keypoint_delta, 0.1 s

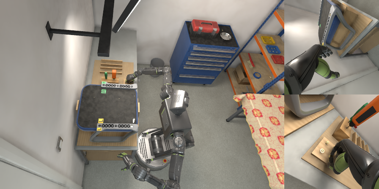R 81 1711 1213, -1 100 1, -99 0 -10, 0, tips 17 34 106, 19 55 108, 6 43 68, -10 40 60, -21 40 54. L 40 1381 266, -58 81 -9, 13 -1 -99, 73, tips 15 -3 125, 21 -91 126, 4 -91 125, -13 -91 122, -27 -92 108. Base. Camera 2486, 11 84 53, 99 -13 0

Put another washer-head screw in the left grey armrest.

R500486500t501503498i501496498m500501498r500501499l500500500 L500500500499500505500500496t500501500i500500500m500500500r500501500l500500500 B500500500
